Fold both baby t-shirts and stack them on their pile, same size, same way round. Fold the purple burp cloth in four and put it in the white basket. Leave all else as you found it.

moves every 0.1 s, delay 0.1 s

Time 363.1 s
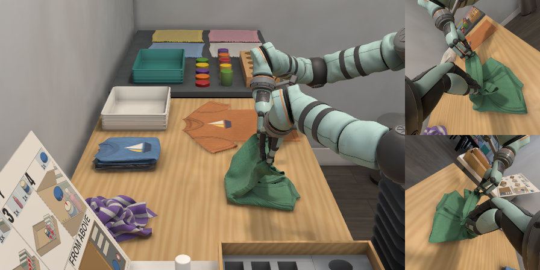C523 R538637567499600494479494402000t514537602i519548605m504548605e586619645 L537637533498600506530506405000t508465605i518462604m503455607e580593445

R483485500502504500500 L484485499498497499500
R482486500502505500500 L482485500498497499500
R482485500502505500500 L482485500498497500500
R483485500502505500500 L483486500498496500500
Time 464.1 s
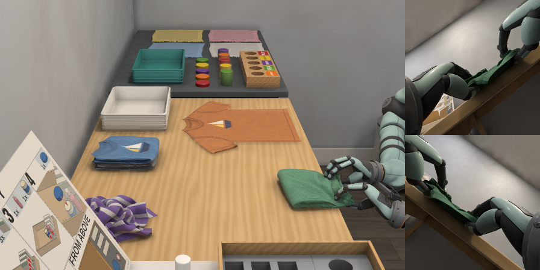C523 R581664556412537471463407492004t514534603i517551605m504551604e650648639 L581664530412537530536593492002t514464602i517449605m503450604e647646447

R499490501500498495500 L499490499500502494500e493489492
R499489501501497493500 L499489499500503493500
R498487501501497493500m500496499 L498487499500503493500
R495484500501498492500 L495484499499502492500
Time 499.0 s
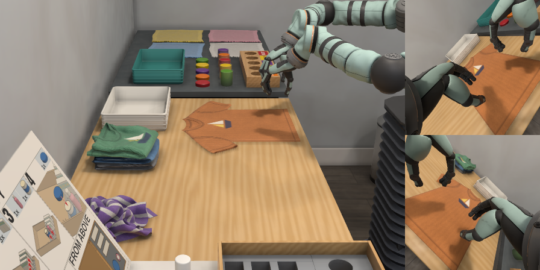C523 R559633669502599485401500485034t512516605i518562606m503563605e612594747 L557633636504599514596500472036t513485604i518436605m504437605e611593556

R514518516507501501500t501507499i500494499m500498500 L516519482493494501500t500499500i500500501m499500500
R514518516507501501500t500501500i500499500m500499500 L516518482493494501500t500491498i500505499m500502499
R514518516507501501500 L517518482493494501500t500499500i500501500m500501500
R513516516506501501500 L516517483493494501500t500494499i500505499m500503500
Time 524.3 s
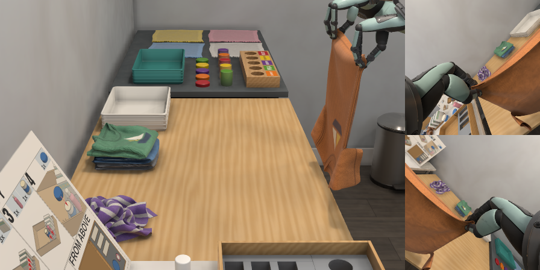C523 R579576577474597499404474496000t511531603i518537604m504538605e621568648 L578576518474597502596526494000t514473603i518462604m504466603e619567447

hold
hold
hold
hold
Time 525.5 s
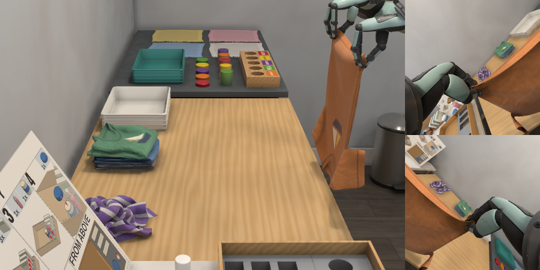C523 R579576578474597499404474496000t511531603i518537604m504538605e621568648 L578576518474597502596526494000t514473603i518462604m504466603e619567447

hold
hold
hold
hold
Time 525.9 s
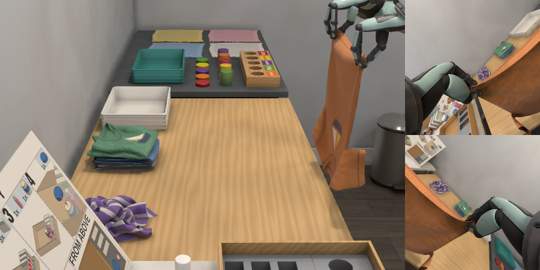C523 R579576578474597499404474496000t511531603i518537604m504538605e621568648 L578576518474597502596526494000t514473603i518462604m504466603e619567447

hold
hold
hold
hold
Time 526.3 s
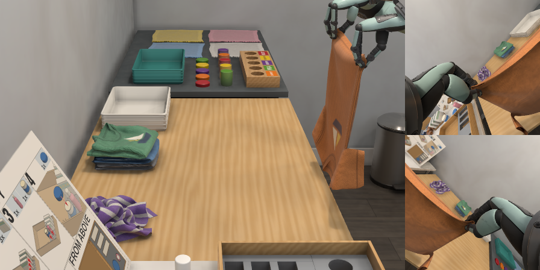C523 R579576578474597499404474496000t511531603i518537604m504538605e621568648 L578576518474597502596526494000t514473603i518462604m504466603e619567447

hold
hold
hold
hold
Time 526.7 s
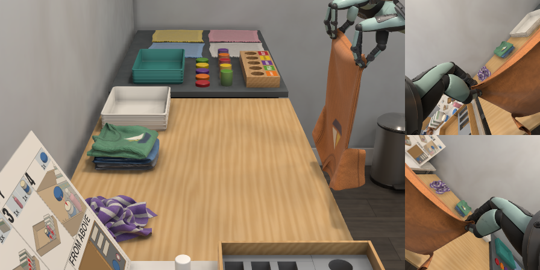C523 R579576578474597499404474496000t511531603i518537604m504538605e621568648 L578576518474597502596526494000t514473603i518462604m504466603e619567447

hold
hold
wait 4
R502500500 L502500500
R504506500500500499500 L504505500500500499500
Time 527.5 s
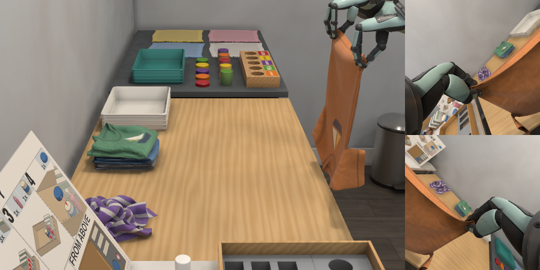C523 R579576578474597499404474496000t511531603i518537604m504538605e621568648 L578576518474597502596526494000t514473603i518462604m504466603e619567447

R506512500500500497500 L506511500500500497500
R507515500500500496500 L507514500500500496500
R507515499500500496500 L507515500500500497500
R505516499 L505517500500500498500
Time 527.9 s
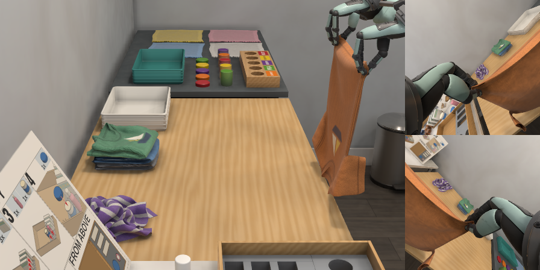C523 R581581578477597499403477496000t511531603i518537604m504538605e621569649 L580581518478597502597522494000t514473603i518462604m504466603e619568446

R503518500 L503518500
R502518500 L501518500
R500517500e497516501 L500517500
R492511500e495517498 L493511500
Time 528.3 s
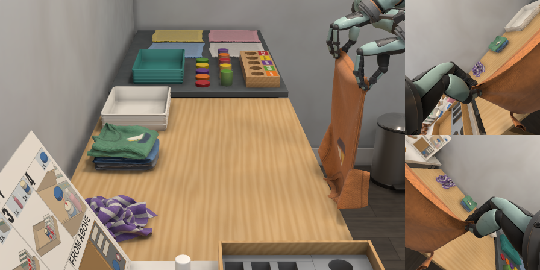C523 R582589577479598499402479496000t511531603i518537604m504538605e621573650 L581589518479598501598521494000t514473603i518462604m504466603e619572445

R485505500e494516496 L485504500e493517506
R482502500 L481501500
R481501500 L481501500
R481501500 L482501500
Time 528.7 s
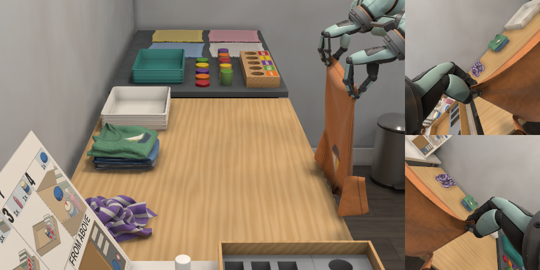C523 R576593577480598499402480496000t511531603i518537604m504538605e619579649 L575593518480598501598520494000t514473603i518462604m504466603e617578446

R482501500 L482501500
R483501500 L482501500
R482502500 L482502500
R483505500 L483506500
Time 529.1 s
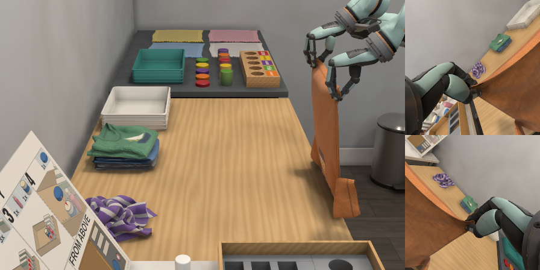C523 R567594578480598499402480496000t511531603i518537604m504538605e617583647 L567594518480598501598520494000t514473603i518462604m504466603e615582448

R485508500500500500500 L485509500500500500500
R486510500501500499500 L486510500500500499500
R486510499 L486510500
R486510500500500499500 L486510500
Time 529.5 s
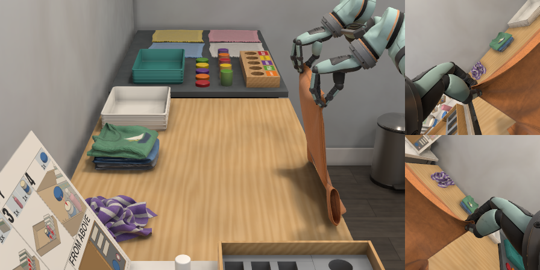C523 R559598578481598499402481496000t511531603i518537604m504538605e615587644 L559598518481598501598519494000t514473603i518462604m504466603e614587451

R486510500 L486510500500500499500
R486510500 L486510500
R486510500500500499500e496514492 L486510500i496522486
R486511500 L486511500500500499500
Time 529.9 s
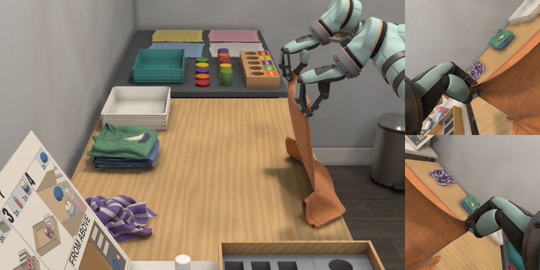C523 R553603578482598499402482496000t511531603i518537604m504538605e614591642 L552603518483598501598517494000t514473603i518462604m504466603e612591453

R486513499 L486513500
R486514500500500500500 L486514500
R486514500 L486513500500500500500
R486513500500500499500 L486513500
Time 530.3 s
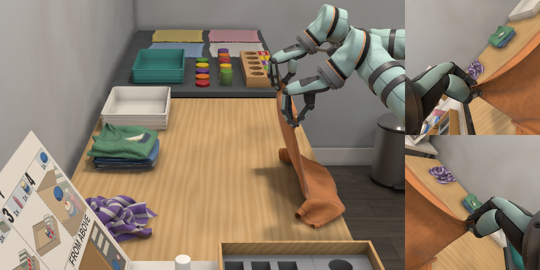C523 R546610578484599499401484496000t511531603i518537604m504538605e613596639 L545610518484599501599516494000t514473603i518462604m504466603e611595455

R486513500 L486514500500500499500
R485514500 L485514500
R485514500500500500500 L485513500
R486513500 L486513500500500500500
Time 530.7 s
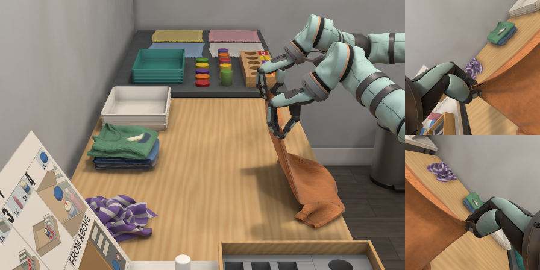C523 R539616578485599499401485496000t511531603i518537604m504538605e612600636 L538616519486599501599514494000t514473603i518462604m504466603e610598459

R487512500500500500500 L487512500
R493507499 L493507500500500500500
R499501500500500500500
hold
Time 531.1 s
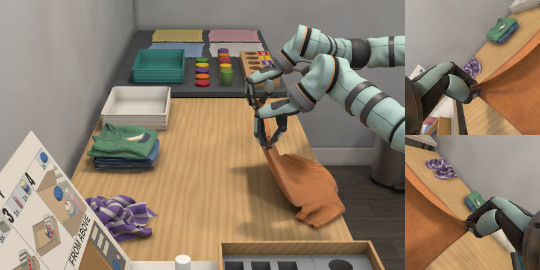C523 R533622578486599499401486496000t511531603i518537604m504538605e611602633 L532622519486599501599514494000t514473603i518462604m504466603e609601462

hold
hold
hold
hold
hold
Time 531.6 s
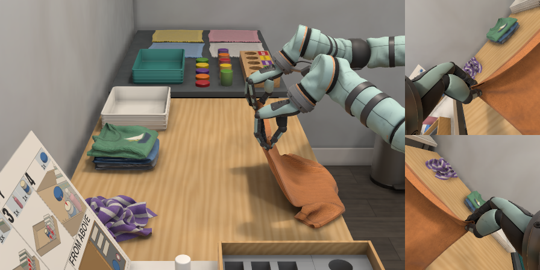C523 R533622578486599499401486496000t511531603i518537604m504538605e611602633 L533622519486599501599514494000t514473603i518462604m504466603e609601462

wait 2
R503498500 L503498500 B501500500
R504498500 L504498500 B503500500
R505499500 L504499500 B504500500
R505499500 L505500500 B505500500
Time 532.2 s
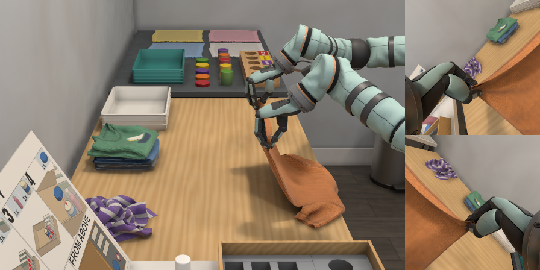C523 R533622578486599499401486496000t511531603i518537604m504538605e610602633 L533622519486599501599514494000t514473603i518462604m504466603e609601461

R507498500 L507499500 B506500500
R508498500 L509498500 B507500500
R509499500 L510498500 B508500500
R510498500 L510498500 B509500500
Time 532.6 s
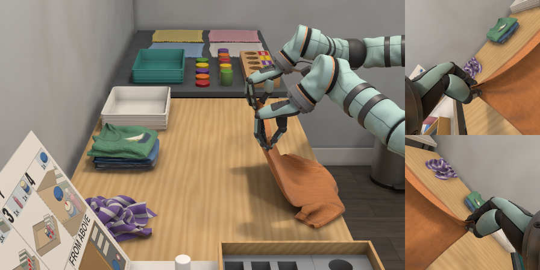C523 R533622578486599499401486496000t511531603i518537604m504538605e608602635 L533622519486599501599514494000t514473603i518462604m504466603e607601460

R511498500 L510498500 B510500500
R512498500 L512498499 B510500500
R513498500 L513498500 B511500500
R514498500 L514498500 B513500500
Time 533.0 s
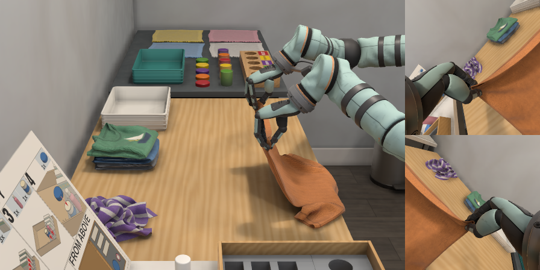C523 R533622578486599499401486496000t511531603i518537604m504538605e605603637 L533622518486599501599514494000t514473603i518462604m504466603e604602458

R514499500 L514499500 B514500500
R514500500 L514499500 B514500499
R515499500 L515499500 B514500499
R517497499 L517498500 B515500500
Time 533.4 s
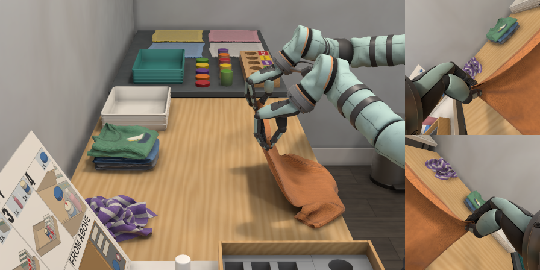C523 R533622578486599499401486496000t511531603i518537604m504538605e601603640 L532622519486599501599514494000t514473603i518462604m504466603e599602455

R517498499 L518498500 B516500500
R517499500 L517498500 B516500500
R517499500 L516499499 B516500500
R517498500 L517499500 B516500500
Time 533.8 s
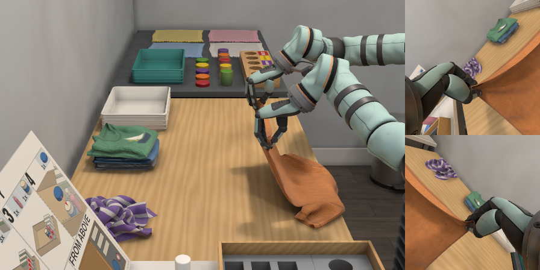C523 R533622578486599499401486496000t511531603i518537604m504538605e596603643 L533622519486599501599514494000t514473603i518462604m504466603e594602452

R518498500 L518498500 B517501500
R518498500 L518498500 B517501500
R518499499 L518499499 B517500500
R518499500 L518499500 B517500500
